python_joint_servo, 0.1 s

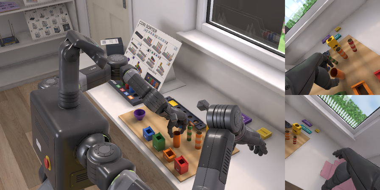R joints 94 85 -50 118 -94 90 -149, 419 -396 273, 0 0 -100, 100 0 0, 96, tips 15 -12 123, 21 106 124, 4 106 125, -13 107 122, -28 104 102. L joints 95 16 -90 112 49 -93 94, 472 -23 80, 0 0 -100, -100 0 0, 24, tips 15 -19 124, 15 -74 125, 7 -44 74, -10 -40 66, -21 -39 59. Torso joints 187. Base. Camera -201 -881 985, 43 72 -55, 85 -53 -3
right.servo_j([1.640, 1.488, -0.865, 2.052, -1.632, 1.575, -2.598])
right.gripper.move(0.096)
right.move_thumb(0.015, -0.012, 0.123)
right.move_index(0.021, 0.106, 0.124)
right.move_middle(0.004, 0.106, 0.125)
right.move_ring(-0.013, 0.107, 0.122)
right.move_little(-0.028, 0.104, 0.102)
left.servo_j([1.662, 0.287, -1.579, 1.947, 0.858, -1.622, 1.644])
left.gripper.move(0.024)
left.move_thumb(0.015, -0.019, 0.124)
left.move_index(0.015, -0.074, 0.125)
left.move_middle(0.007, -0.044, 0.074)
left.move_ring(-0.010, -0.040, 0.066)
left.move_little(-0.021, -0.039, 0.059)
torso.move(0.187)
base.move(0.000, 0.000, 0.000)

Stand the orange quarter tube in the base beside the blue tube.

left.servo_j([1.642, 0.288, -1.595, 1.947, 0.832, -1.611, 1.652])
left.gripper.move(0.019)
left.move_thumb(0.015, -0.023, 0.124)
left.move_index(0.015, -0.070, 0.125)
left.move_little(-0.022, -0.039, 0.059)
